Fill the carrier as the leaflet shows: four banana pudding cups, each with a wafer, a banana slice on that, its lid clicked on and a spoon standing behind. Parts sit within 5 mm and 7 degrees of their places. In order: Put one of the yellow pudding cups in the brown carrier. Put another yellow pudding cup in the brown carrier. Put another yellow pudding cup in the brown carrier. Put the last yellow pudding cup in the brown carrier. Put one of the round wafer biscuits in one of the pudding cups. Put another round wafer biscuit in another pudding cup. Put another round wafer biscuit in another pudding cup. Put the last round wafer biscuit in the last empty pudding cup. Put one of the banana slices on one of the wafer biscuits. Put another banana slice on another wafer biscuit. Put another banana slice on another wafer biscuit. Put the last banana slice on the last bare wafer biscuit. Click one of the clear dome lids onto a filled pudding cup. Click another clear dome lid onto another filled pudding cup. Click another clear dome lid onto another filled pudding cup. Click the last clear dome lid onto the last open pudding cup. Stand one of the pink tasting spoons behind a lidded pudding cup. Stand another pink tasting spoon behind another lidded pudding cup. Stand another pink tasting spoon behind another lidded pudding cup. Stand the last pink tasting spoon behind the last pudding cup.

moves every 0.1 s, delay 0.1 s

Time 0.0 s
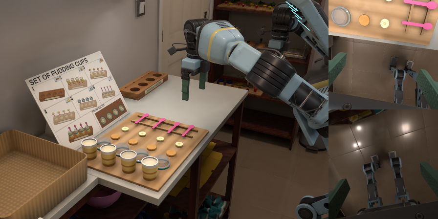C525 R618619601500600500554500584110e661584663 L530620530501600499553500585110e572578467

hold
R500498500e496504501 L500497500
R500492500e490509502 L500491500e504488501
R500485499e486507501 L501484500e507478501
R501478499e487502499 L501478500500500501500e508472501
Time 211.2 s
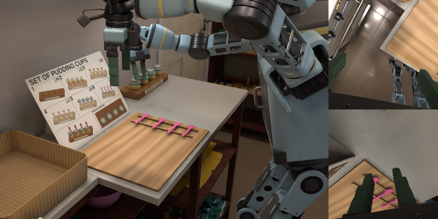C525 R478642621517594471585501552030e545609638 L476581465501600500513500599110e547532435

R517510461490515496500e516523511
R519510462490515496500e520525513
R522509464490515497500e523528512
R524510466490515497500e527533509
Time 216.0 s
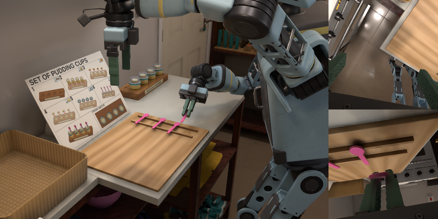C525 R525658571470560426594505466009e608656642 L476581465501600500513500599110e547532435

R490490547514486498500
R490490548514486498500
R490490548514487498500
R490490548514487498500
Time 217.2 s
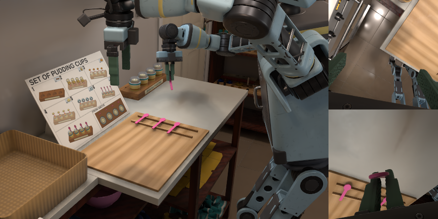C525 R510644634506596472596503529009e579613671 L476581465501600500513500599110e547532435

R487488549513487504500e496480505
R487487549513487506500
R487489548513487506500
R486488548512486506500
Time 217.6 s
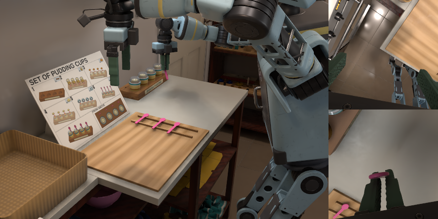C525 R504639656502600491588502548009e577604673 L476582465501600500513500599110e547532435

R486489547512486507500
R486490548512487508500
R486491548512487508500
R485493547511486509500
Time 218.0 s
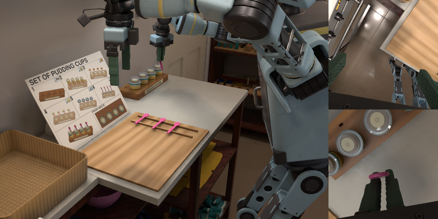C525 R497634677491599508576501565009e577599674 L476581465501600500513500599110e547532435

R484496546510486509500
R484497547510486510500
R484498546510486511500
R484500545509487511500
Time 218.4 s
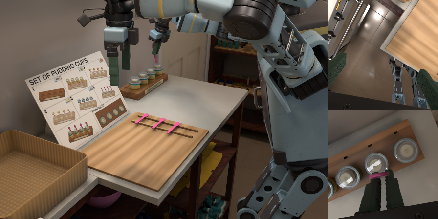C525 R490632697475595519561500579009e579597676 L476581465501600500513500599110e547532435

R485502542508487511500
R487511534506489509500
R491523524504493507500
R494537512502496504500
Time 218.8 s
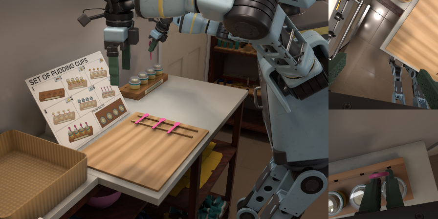C525 R484637715457588523546499589009e579599675 L476581465501600500513500599110e547532435

R497543503
R499535499
R500522500500500501500
R500510499
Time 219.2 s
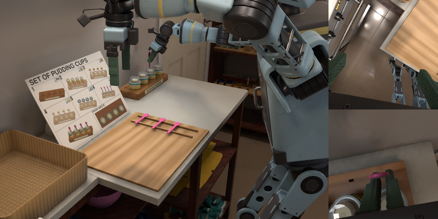C525 R483650716456587523545499590009e579604674 L476581465501600500513500599110e547532435

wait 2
R500500500
hold
R499502500
R498504501
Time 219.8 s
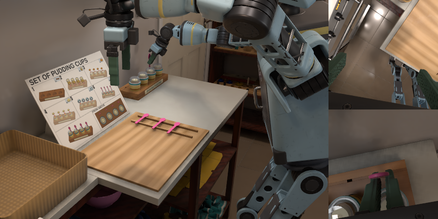C525 R483652716455586522544500590009e579605674 L476581465501600500513500599110e547532435

R498506501
R498505502
R498504502
R497503502
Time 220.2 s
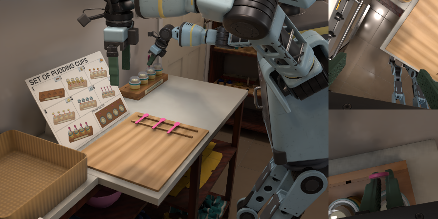C525 R482654716455586522544500590009e578605673 L476581465501600500513500599110e547532435

R496504502
R498504502
R499504501
R499505501
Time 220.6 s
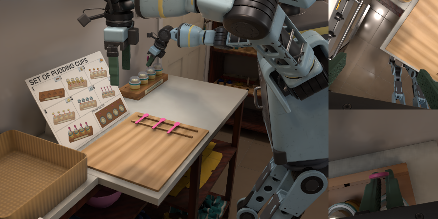C525 R481656717455587522544500590009e575606672 L476581465501600500513500599110e547532435

R499506500
R500507500
R500507500
R500506500
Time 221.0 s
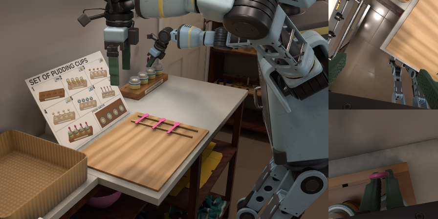C525 R481658717455587522544500590009e576607671 L476581465501600500513500599110e547532435

R500505500
R500504500
hold
hold
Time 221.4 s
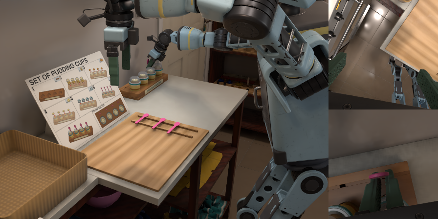C525 R481660717455586522544500590009e576608671 L476581465501600500513500599110e547532435

R500500500500500500517
hold
hold
hold
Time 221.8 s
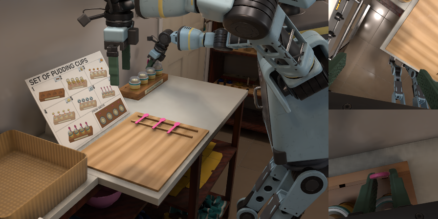C525 R481660717455586522544500590026e576608671 L476581465501600500513500599110e547532435

hold
R502497499
R505490497
R508478496
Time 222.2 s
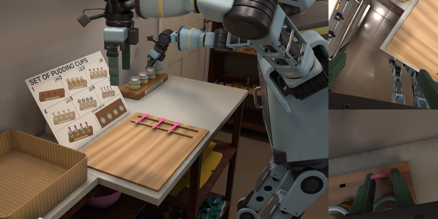C525 R481660717455586522544500590026e576608671 L476581465501600500513500599110e547532435

R509466495500500500504e517485512
R509465487498503498500
R509473476494507495500
R509487467491510493500
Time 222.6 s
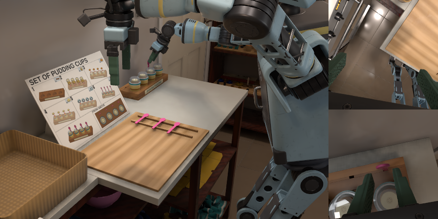C525 R485647714456587523546500589030e583602676 L476581465501600500513500599110e547532435

R510499461490512492500
R510506457489513491500
R511508456488513491500
R511508455488513491500
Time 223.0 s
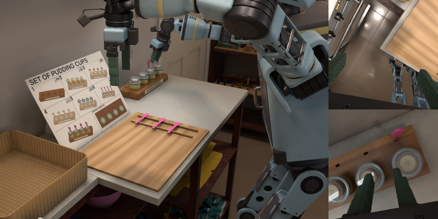C525 R490645698470594516561506579030e583602676 L476582465501600500513500599110e547532435

R511509456489513491500
R510508456489514491500e492504495
R510508455489514490500e492504495
R511507455488513490500
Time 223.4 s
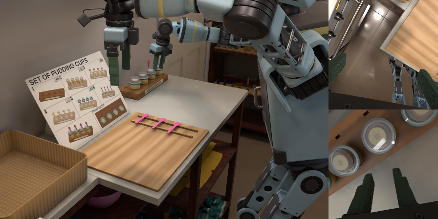C525 R496648676487599503578508562030e580604674 L476581465501600500513500599110e547532435

R511508455488512491500
R510506456489513492500
R510507456489513492500
R510507454488513493500
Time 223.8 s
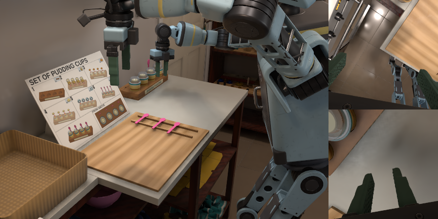C525 R501652657501599488589505545030e577609671 L476581465501600500513500599110e547532435

R509506454487513494500
R509506454486513496500
R508506454486513498500
R508506455486513499500
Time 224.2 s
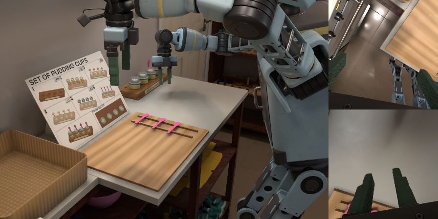C525 R505654639505596471596504528030e578614670 L476581465501600500513500599110e547532435

R507506455485513500500e514512500
R507506455485513501500
R506505456486513502500
R506505456486513502500
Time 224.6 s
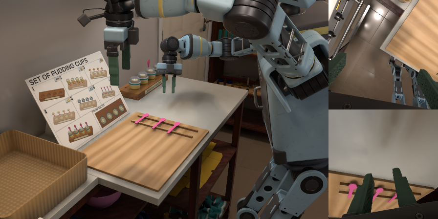C525 R509656619498587451600507507030e584619670 L476581465501600500513500599110e547532435

R506505456486513502500
R506505457486513502500
R506505457485513502500
R506504457485513502500
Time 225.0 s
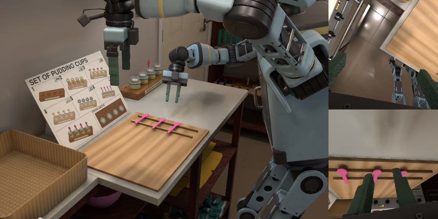C525 R512659600485575435599508486030e591627668 L476581465501600500513500599110e547532435

R506504457486513502500
R506504459487513502500
R506504461487512501500
R504503469489509501500
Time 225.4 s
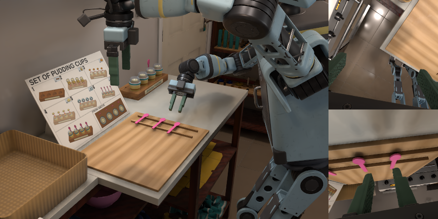C525 R515661582470559425594504465030e598636664 L476581465501600500513500599110e547532435

R503502480493506501500
R502501490497503501500
R500501496499501500500
R500501499e499498502
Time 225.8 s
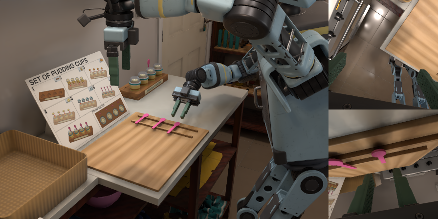C525 R517661572461550423590501456030e602642659 L476581465501600500513500599110e547532435

hold
hold
R499500499
R497503495
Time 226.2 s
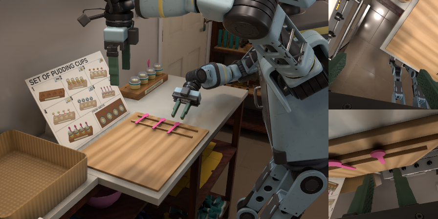C525 R517662572462550423590500456030e601641660 L476581465501600500513500599110e547532435

R494507490500501500500
R492512485
R491515483
R494515489
